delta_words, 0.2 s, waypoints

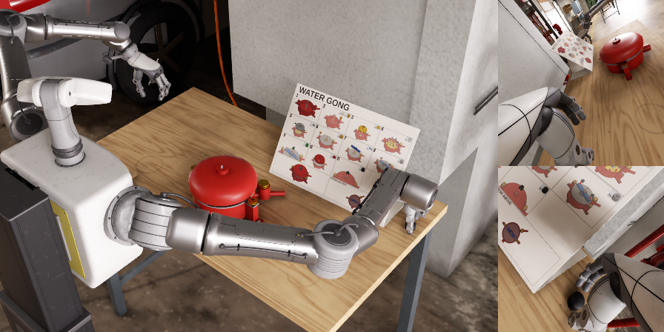R 423 1250 1302, 0 100 0, 37 0 93, 46, tips 13 20 134, 26 82 135, 7 82 135, -11 43 71. L -364 1095 1786, 0 100 0, -98 0 21, 49, tips 13 -18 134, 25 -84 135, 7 -83 135, -11 -43 71. Base. Camera 1273, -2 62 78, 100 3 0

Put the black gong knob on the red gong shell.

R down 5 tipaway 0 close 1t500500500m500500499r500501499 L right 0t500500500i500499500m500500500r500500499 B500500500
